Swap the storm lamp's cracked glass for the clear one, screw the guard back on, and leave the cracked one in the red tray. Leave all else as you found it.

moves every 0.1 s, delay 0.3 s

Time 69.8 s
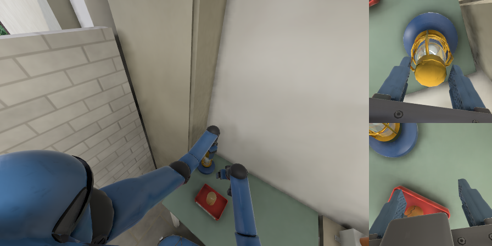C542 R560691343501594534600500496080e556654246 L540691382500600500447500585056e493628318

L500499499500448500500
L500500500500447500500
L500500500500447500500
L500499500500448500500
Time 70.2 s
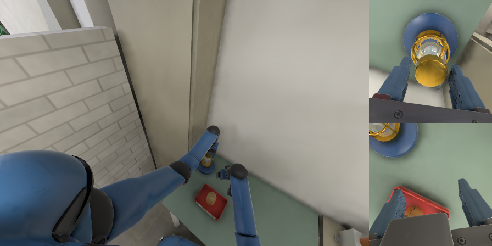C542 R560691343501594534600500496080e556654246 L540691382500600500402500521056e493628317

L500499500500448500500
L500500500500447500500
L500500500500448500500
L500500499500448500500
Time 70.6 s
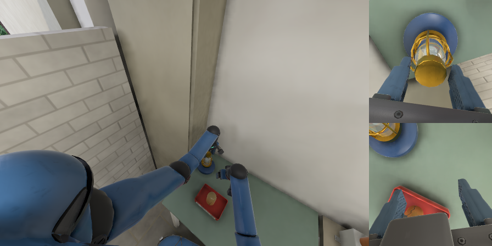C542 R560691343501594534600500496080e556654246 L540691382500600500412500453056e493627318

L499500499500447500500
L499500500500448500500
L500499500500448500500
L500499500500449500500
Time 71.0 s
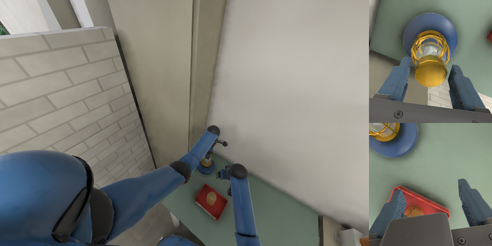C542 R560691343501594534600500496080e556654246 L540691382500600500482500402056e493627318

L500500500500456500500
L500500500501466500460
L500499499501480500460
L500499499500492500460
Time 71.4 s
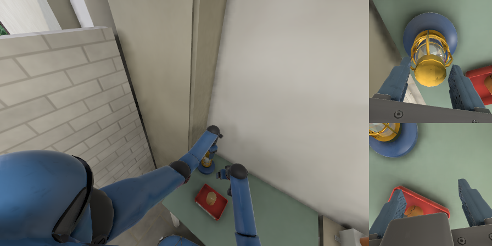C542 R560691343501594534600500496080e556654246 L540691382500600499553499415056e493627318

L500499500500499500500
L500500500500504500460
L501500500500515500490
L500500500500528500490
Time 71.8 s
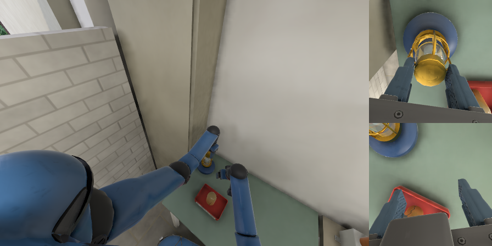C542 R560691343501594534600500496080e556654246 L540691382500600500568500427043e493628317

L500500500500540500490
L500500500500549500500
L501500500500552500500
L501500499500553500500
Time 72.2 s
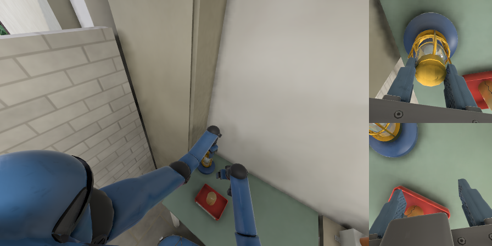C542 R561691343501594534600500496080e556654246 L540691382500600500535500406042e493628318

L501500499500553500500
L500500499500553500500
L500500499500553500500
L500500499500553500500
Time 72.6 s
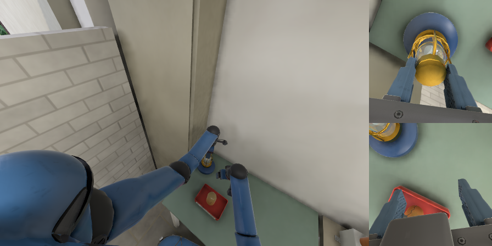C542 R561691343501594534600500496080e556654245 L540691382500600500457500410042e494628317

L500500499500553500500
L500500499500553500500
L500500499500552500500
L500500499500552500500
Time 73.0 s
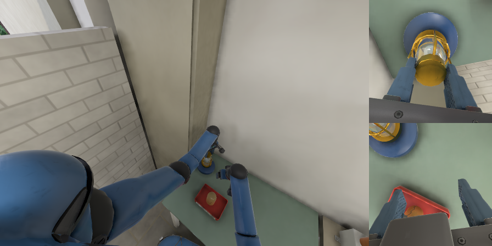C542 R560691343501594534600500496080e556654245 L540691382500600500405500469042e493628317

L500500499500553500500
L500500499500553500500
L500500499500553500500
L500500499500553500500
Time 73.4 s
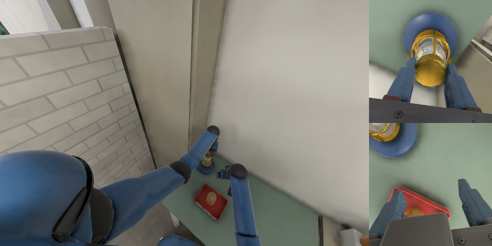C542 R560691343501594534600500496080e556654245 L540691382500600500411500546042e493628317

L500500499500553500500
L500500499500551500500
L500500499501544500500
L500500499501534500514
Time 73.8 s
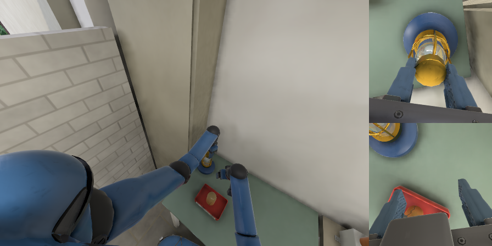C542 R560691343501594534600500496080e556654245 L540691382500600500462500593042e493627318

L500500500501518500500
L500500500501504500500
hold
hold
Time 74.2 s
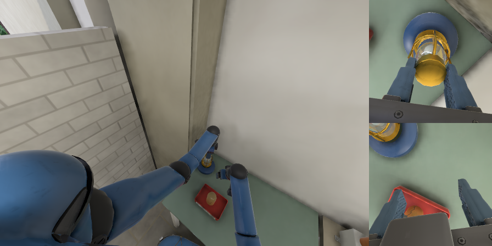C543 R560691343501594534600500496080e556654245 L540691382500600500520500598042e493628317

L500500500
hold
hold
hold
